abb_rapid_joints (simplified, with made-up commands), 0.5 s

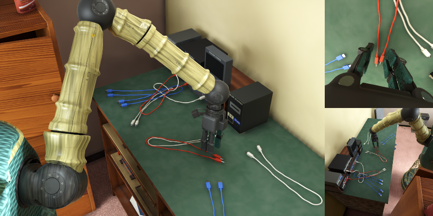R joints 136 3 -61 116 42 -52 35, 429 -657 883, -11 4 -99, 84 -53 -11, 36. Torso joints 496. Base. Camera -583 -614 1862, 78 11 -62, 11 -99 -3
MoveAbsJ [136.4,3.4,-61.4,116.1,41.9,-51.8,35.3], v10, fine, tool0;
g_MoveTo 35.7;
Set_torso [495.7];
Set_base [0.0,0.0,0.0];

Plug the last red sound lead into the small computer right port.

MoveAbsJ [134.0,11.6,-61.3,109.3,35.4,-67.9,38.3], v80, fine, tool0;
g_MoveTo 36.1;
